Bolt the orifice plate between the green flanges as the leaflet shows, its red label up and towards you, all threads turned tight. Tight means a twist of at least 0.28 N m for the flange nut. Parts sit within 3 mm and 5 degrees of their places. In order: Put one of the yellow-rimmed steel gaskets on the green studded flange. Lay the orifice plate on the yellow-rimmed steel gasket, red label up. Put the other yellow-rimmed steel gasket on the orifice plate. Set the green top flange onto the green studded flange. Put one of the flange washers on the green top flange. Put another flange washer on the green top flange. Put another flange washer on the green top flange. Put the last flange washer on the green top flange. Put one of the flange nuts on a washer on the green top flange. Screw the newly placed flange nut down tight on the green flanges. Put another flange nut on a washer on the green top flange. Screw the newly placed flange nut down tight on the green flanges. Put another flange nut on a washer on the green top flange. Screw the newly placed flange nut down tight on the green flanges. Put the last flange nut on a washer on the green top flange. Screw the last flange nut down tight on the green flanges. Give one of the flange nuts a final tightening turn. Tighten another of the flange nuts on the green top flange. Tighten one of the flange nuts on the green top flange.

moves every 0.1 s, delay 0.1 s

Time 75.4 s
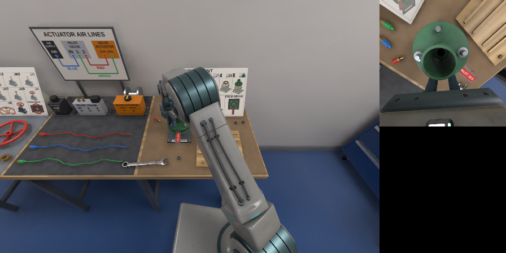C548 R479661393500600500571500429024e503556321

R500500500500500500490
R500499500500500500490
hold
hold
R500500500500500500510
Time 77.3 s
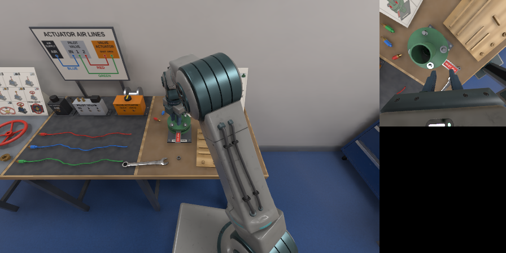C548 R488646384500600500571500429032e509544311

R552505481499500500503
R551510480
R551513479
R550516478
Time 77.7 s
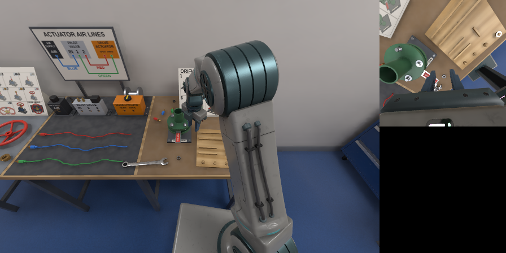C548 R509649376500600500571500429035e519538306

R549517478500501500500
R547519477
R547520476500500500503
R547521476
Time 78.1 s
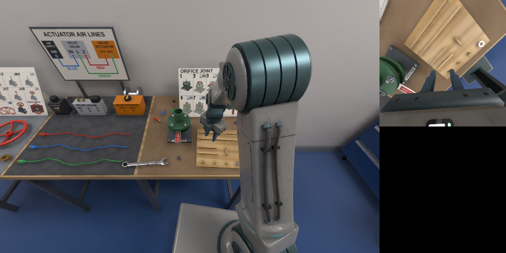C548 R530656366500600500570500429036e528535304

R546521477
R545523477
R545524477
R543524478
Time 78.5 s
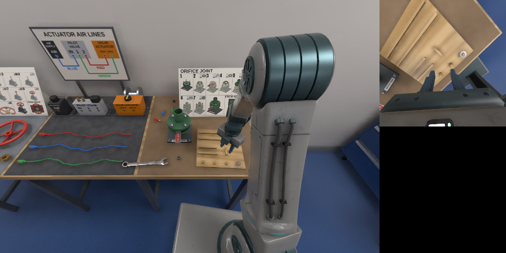C548 R549666356500600500570500429038e536534306

R538524481
R528522486
R518519491
R508511495
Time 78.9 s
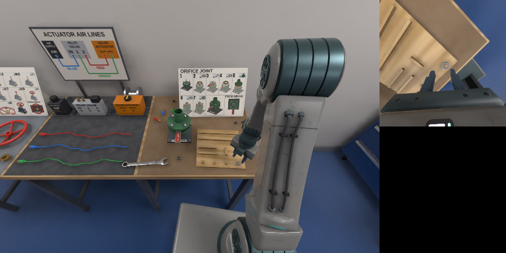C548 R563675349499600499570500429038e545537312

hold
hold
hold
hold
hold
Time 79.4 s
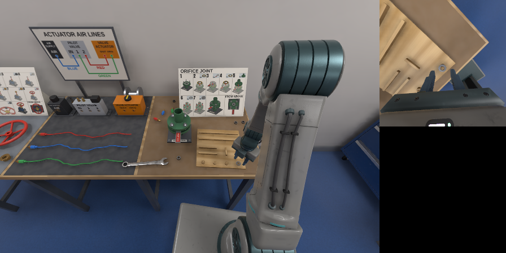C548 R564677348500600499570500429038e547539314

hold
R500507501500500500497
R500514501
R500516500
R500512500
